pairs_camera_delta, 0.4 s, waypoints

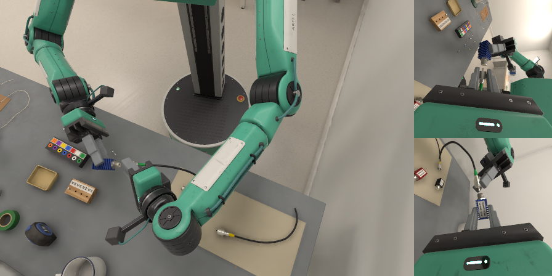R -247 54 569, 50 83 -25, -10 -23 -97, 24. L -180 68 554, -62 -42 66, -1 -84 -55, 17. Base. Camera 766, -7 -40 -91

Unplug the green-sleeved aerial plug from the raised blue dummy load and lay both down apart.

R: position x=+0 y=+0 z=+0 rotation rx=+0.6 ry=+0.1 rz=-0.1 grip=-24 | L: position x=+6 y=+1 z=-1 rotation rx=-0.2 ry=+0.1 rz=-0.1 grip=-17 | base forward=+0 left=+0 turn_left=+0.0
